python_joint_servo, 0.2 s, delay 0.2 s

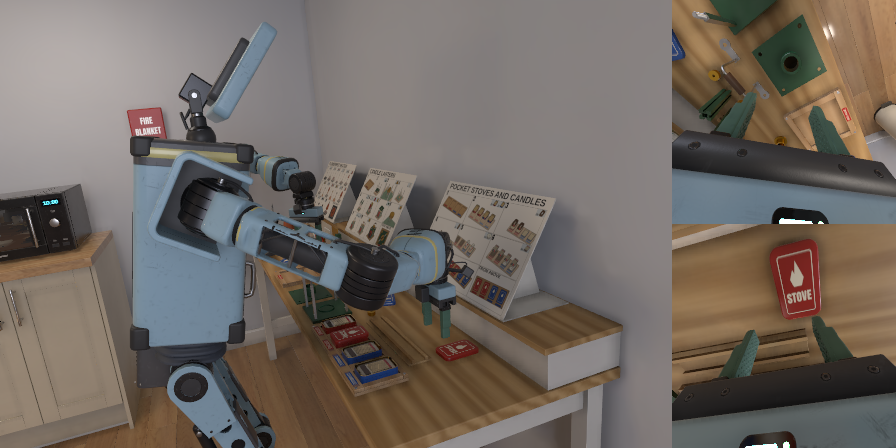R joints 70 39 -71 84 67 -86 41, 500 -259 867, -1 0 -100, 1 -100 0, 68. L joints 121 64 -122 128 88 -73 -73, 344 294 988, 0 -1 -100, -70 71 0, 67. Torso joints 503. Base. Camera -11 -1135 1386, 30 93 -23, 94 -33 -10
right.servo_j([1.217, 0.689, -1.238, 1.475, 1.167, -1.507, 0.716])
right.gripper.move(0.068)
left.servo_j([2.105, 1.123, -2.136, 2.240, 1.530, -1.274, -1.280])
left.gripper.move(0.067)
torso.move(0.503)
base.move(0.000, 0.000, 0.000)

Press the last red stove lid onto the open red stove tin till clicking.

right.servo_j([1.230, 0.629, -1.230, 1.245, 1.164, -1.446, 0.546])
